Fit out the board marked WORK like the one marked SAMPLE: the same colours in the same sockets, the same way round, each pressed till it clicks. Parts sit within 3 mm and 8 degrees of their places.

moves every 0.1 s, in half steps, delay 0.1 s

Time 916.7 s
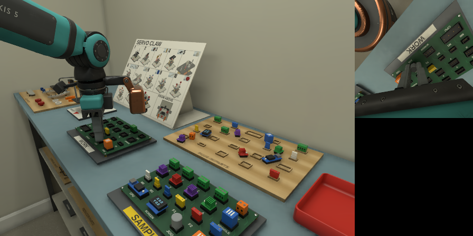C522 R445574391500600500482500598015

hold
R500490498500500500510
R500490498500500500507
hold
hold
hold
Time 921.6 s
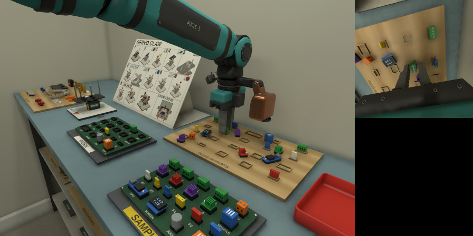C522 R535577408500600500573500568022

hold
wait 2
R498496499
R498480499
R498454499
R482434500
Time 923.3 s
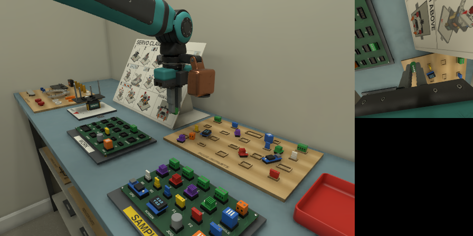C522 R491562412501600500575499566012

R371502511
R377508510
R383514509500502500500
R401520509
R423522505
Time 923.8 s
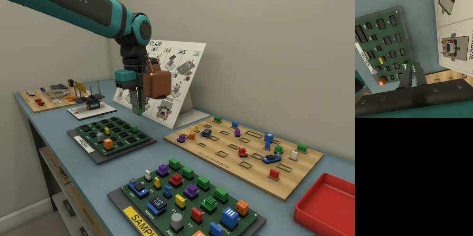C522 R465565414501600500576499565012

R449518504
R474510502500500502500
hold
hold
hold
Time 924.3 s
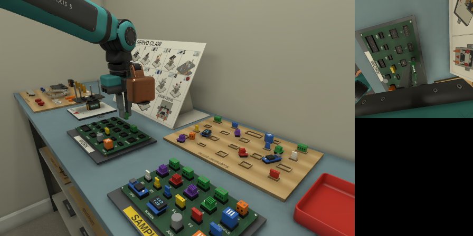C522 R458567415500600500576500565012

hold
hold
R501498498
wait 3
R500512498
R500528498
R500534498
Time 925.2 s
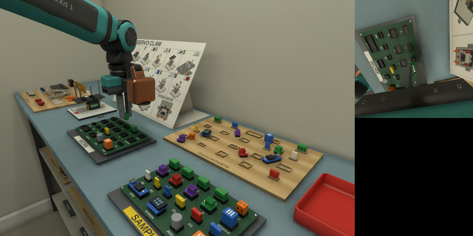C522 R459569414500600500576500565012

R500530498
R500524498
R500524498
R500522498
R500526498
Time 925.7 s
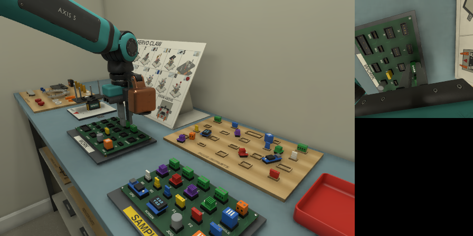C522 R459574414500600500576500565012

hold
R500522498
R500508498
R500494498
R500492498
R500490498
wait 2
R500490498500500500510
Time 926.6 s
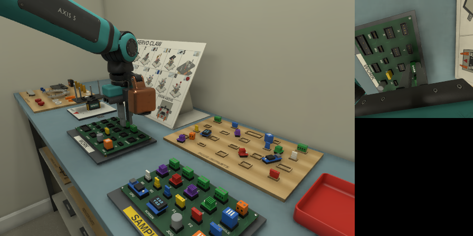C522 R459574414500600500576500565012

R500490498500500500506
hold
hold
hold
hold
R500496498
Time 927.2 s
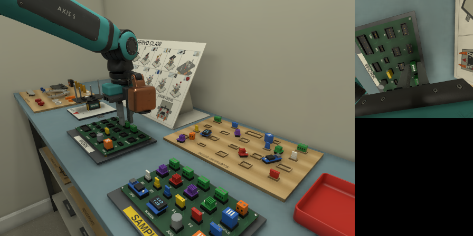C522 R459573414500600500576500565018

R500482498
R503466495
R526456480
R553458461
R580466445
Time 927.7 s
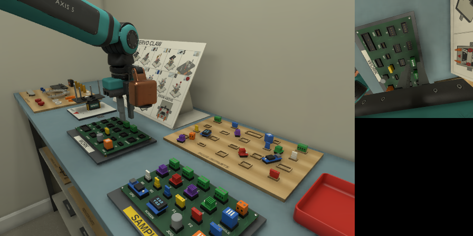C522 R464567411500600500576500565018

R593476433500498500500
R602484427
R604490425
R606494424
R606498424500498498500
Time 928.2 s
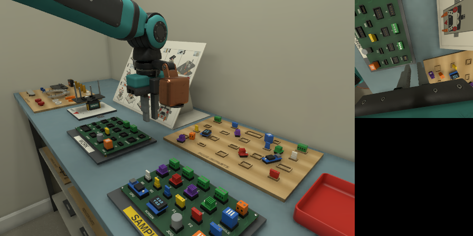C522 R484564397499600500575500566018

R606498424
R606498426
R606498426
R606498426
R606500424
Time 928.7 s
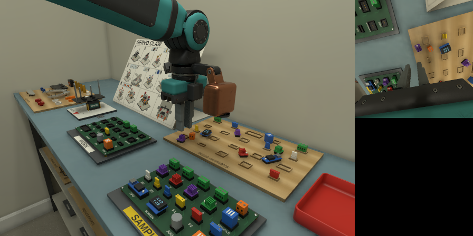C522 R508564381499600501575500567018

R604498425500498498500
R604498427
R604500427
R606504426
R604508427
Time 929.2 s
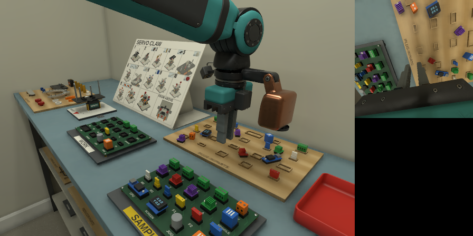C522 R531564365500600501574500567018

R599516430
R590520436498498499500
R571524451
R551522464
R526516480500500498500
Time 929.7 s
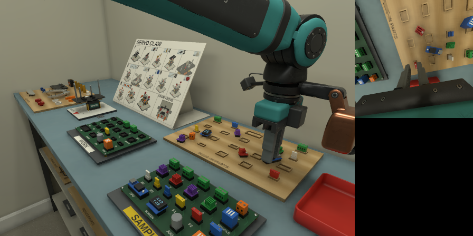C522 R549569353499600500573500568018

hold
hold
R498498500
hold
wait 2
R496496501
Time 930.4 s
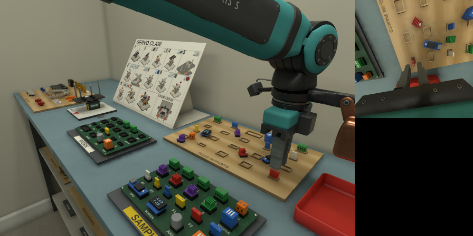C522 R551570351500600500573500568018

hold
hold
hold
R496516501500502500500
R496532501500504500500
R496538501
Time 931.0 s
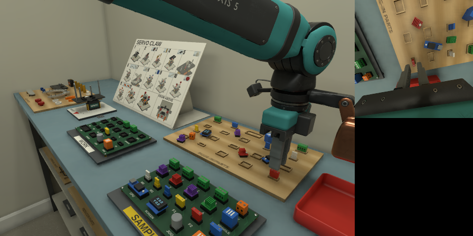C522 R550573352500600500574500567018

R498528500
R498514500
hold
R498500499
hold
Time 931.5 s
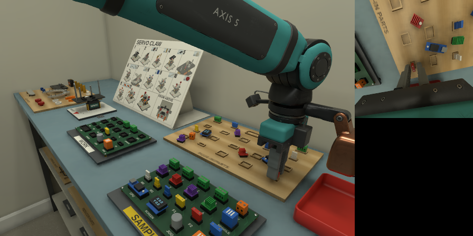C522 R550577352500600500575500567018

hold
R498496500500500500482
hold
hold
hold
hold
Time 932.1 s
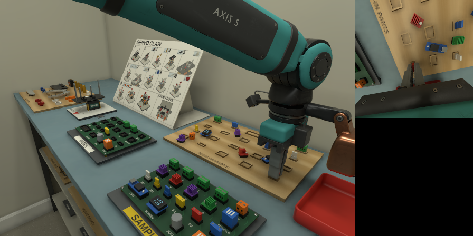C522 R550577352500600500575500567006

hold
R498492499
R498468499
R492442502
R470430511
R440434526
R409448540
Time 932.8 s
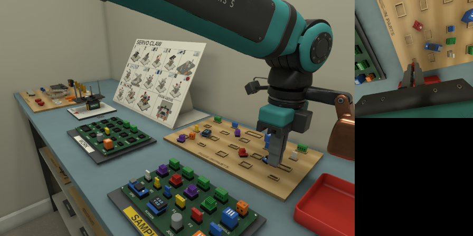C522 R546567354500600500575500566006

R388462549
R379476553
R375488554
R373494554500502502500
R373496554
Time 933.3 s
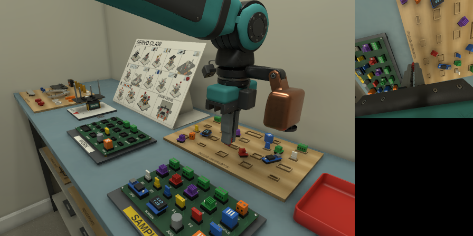C522 R521562365500600500575500566006

R373496554
R373498554
R373498554
R371498555
R373498554
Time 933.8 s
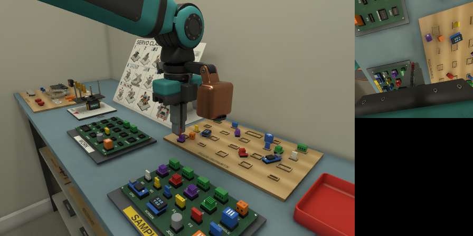C522 R494562377500600499575500566006

R373498556
R373502556
R375506554502502501500
R380512550
R392518546
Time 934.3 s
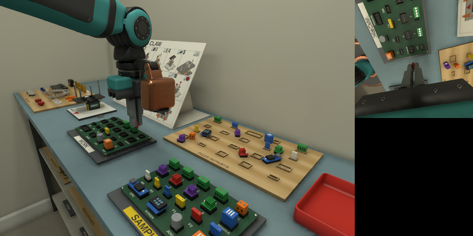C522 R466563388501600500576500565006

R412522539
R436522527
R462516515
R483506506500500500500
hold
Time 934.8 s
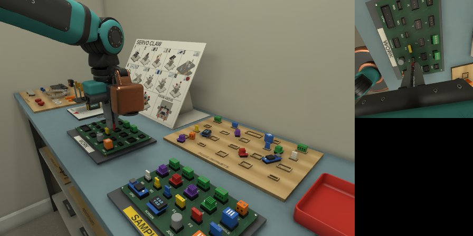C522 R453567394500600500576500565006

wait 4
R501498498
hold
hold
hold
R500514498
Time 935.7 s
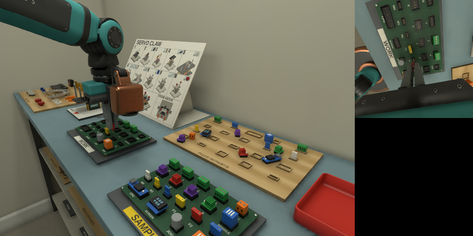C522 R454567394500600500576500565006

R501528498
R501536498
R500532498
R500526498
R500524498
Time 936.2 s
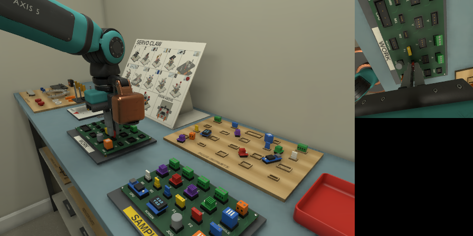C522 R454574394500600500576500565006

R500522498
R500526498
R500526498
R500522498
R500508498
R500494498
R501492498
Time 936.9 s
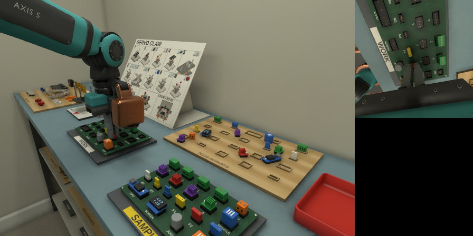C522 R454574394500600500576500565006

hold
hold
R500492498500500500510
hold
hold
R500496498
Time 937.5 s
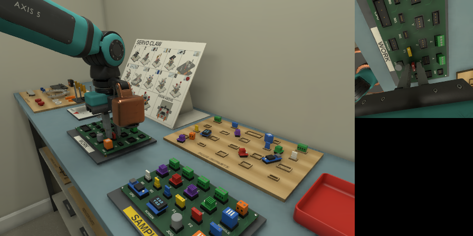C522 R454574394500600500576500565016

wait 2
R500494498
R500480498
R506464499
R532456495
R568456490
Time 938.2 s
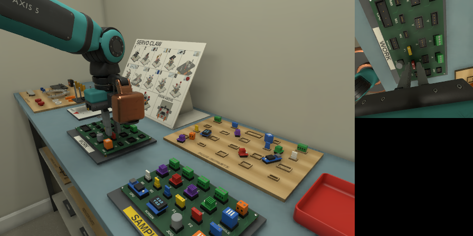C522 R454570394500600500576500565016

R602468487500498500500
R622476484
R630486484
R633492481
R635496481500498498500
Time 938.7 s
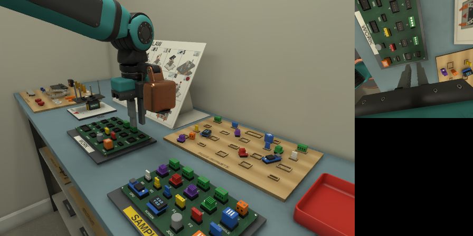C522 R478564392499600500575500566016

R635498481
R635498481500498498500
R634498483
R634498483500498498500
R634498483
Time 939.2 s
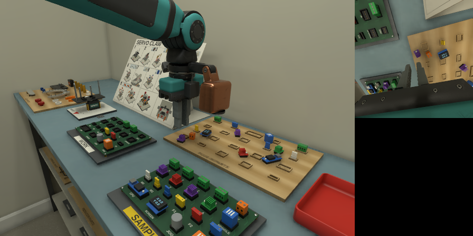C522 R507564388499600500574500567016

R636498483500498498500
R636500483
R634502483500498498500
R632506484
R624514484
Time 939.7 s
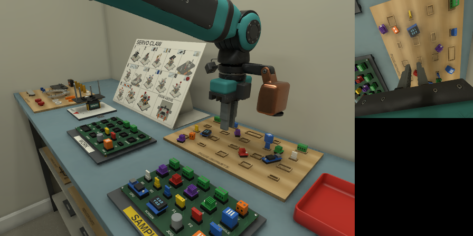C522 R537565384499600500573501568016

R614520486
R589524487501498498500
R564524491
R534516494
R514506499
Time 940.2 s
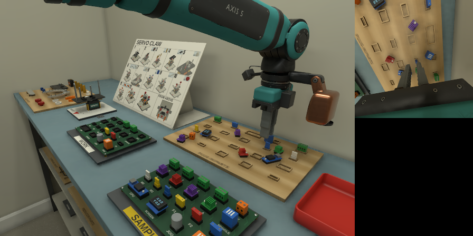C522 R558570382500600500573500569016

hold
hold
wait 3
R496496501
hold
R496496501
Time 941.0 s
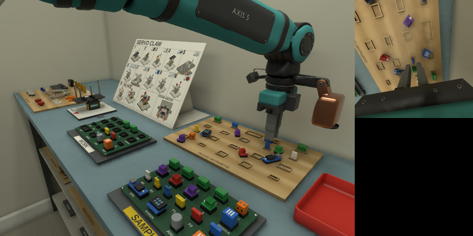C522 R559570382500600500573499569016

hold
hold
R496512499500502500500
R498526499500504500500
R498532499
R498526500500504500500
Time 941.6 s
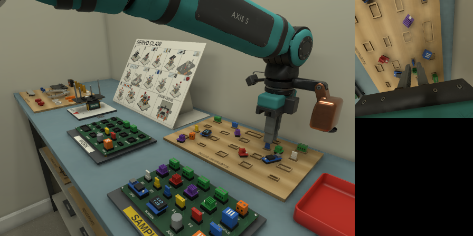C522 R559574382500600500574500568016

R496514501500502500500
hold
hold
hold
R498498499500500500484
hold
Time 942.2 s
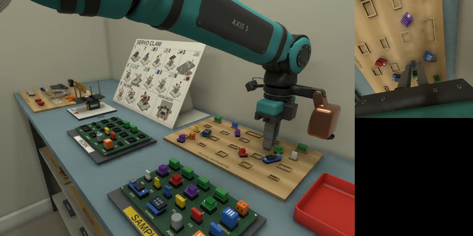C522 R559576382500600500574500567016

hold
hold
hold
R498496500
R498490500
R498468500
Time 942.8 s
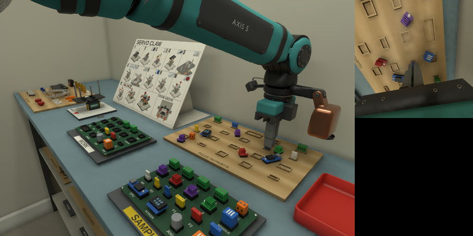C522 R559576382500600500574500567002

R494442499
R468428505
R435432513
R401448523
R379464526
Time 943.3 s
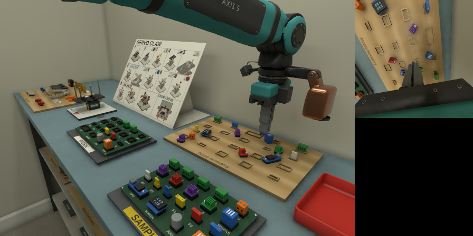C522 R550564384500600500574499567002

R367478529
R363486528
R361492530
R361496530500502502500
R361498530
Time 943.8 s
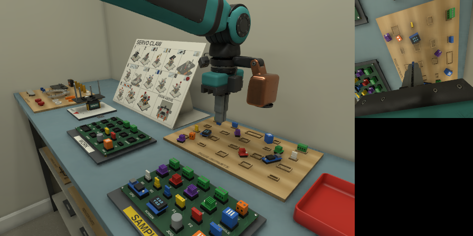C522 R521561390501600500575499567002

R361498530
R361498530
R363496530
R363498530
R363498530500502500500
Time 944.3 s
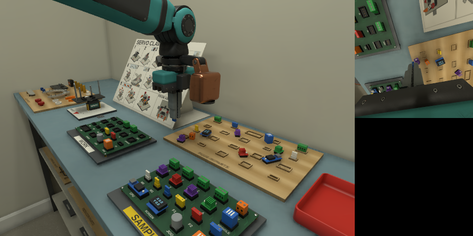C522 R491561397500600500575500566002

R361498530
R361498530
R363500530500500502500
R365506529
R373510527
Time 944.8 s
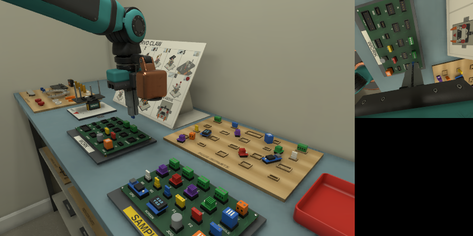C522 R461561404501600500576499565002

R383518525
R406520520
R429522514
R461514509
R482506504
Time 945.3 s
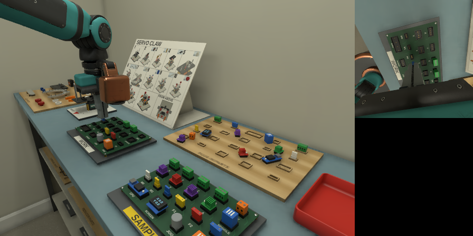C522 R442566408501600500576500565002

hold
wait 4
R501500498
hold
hold
hold
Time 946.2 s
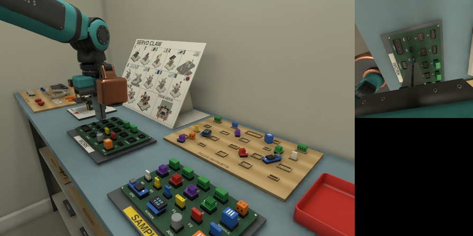C522 R442566408500600500576500565002

R501512498
R500528498500502500500
R500534498
R500530498
R500524498
R500524498
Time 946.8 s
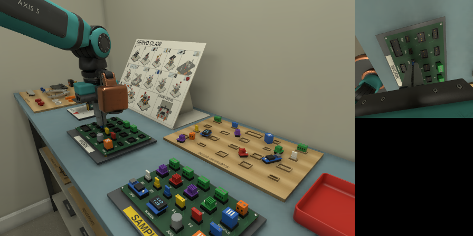C522 R442572408500600500576500565002

R500524498
R500524498
R501524498
R501522498
R500508498
R500494498
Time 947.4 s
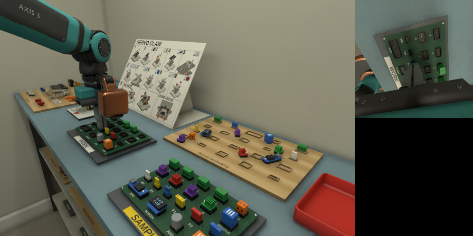C522 R442574408500600500576500565002

R500490498
hold
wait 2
R501490498500500500513
hold
hold
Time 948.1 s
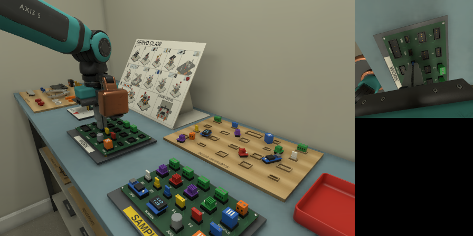C522 R442573408500600500576500565015

R500498498
hold
hold
R500490498
R500476498
R515464492
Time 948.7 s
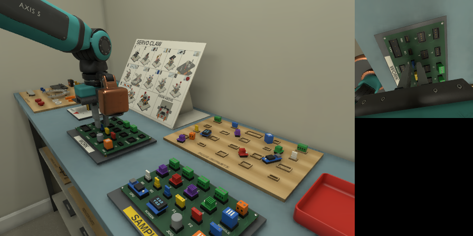C522 R442572408500600500576500565015

R543460484
R579464476
R603472468
R617482463
R622488461
